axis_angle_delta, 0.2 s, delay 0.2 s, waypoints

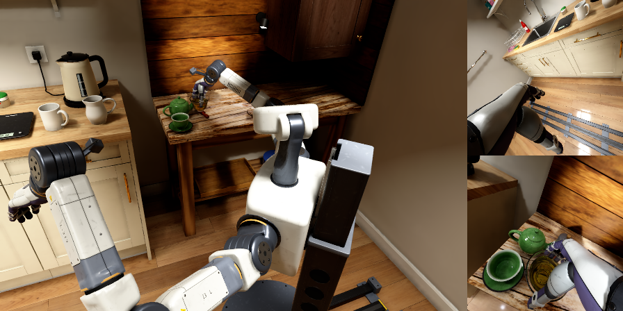R 646 -571 144, 16 18 -97, 72 -69 -1, 89, tips 15 -12 123, 21 94 125, 4 91 126, -12 88 122, -27 90 109. L 464 418 308, 0 0 -100, -100 0 0, 96, tips 15 12 123, 21 -106 124, 4 -106 125, -13 -107 122, -28 -104 102. Base. Camera -82 726 838, 31 -76 -57, -92 -40 4

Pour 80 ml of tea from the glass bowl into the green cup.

right position: 3.9 3.9 -0.4; rotation: -0.47 0.69 0.54 6.7; gripper: 7.4; thumb: -0.1 3.4 0.4; index: -0.1 -1.8 0.1; middle: 0.1 -1.5 -0.1; ring: 0.1 -0.2 0.0; little: 0.0 -0.1 0.1
left position: 0.0 0.0 0.0
base: 0.0 0.0 0.0
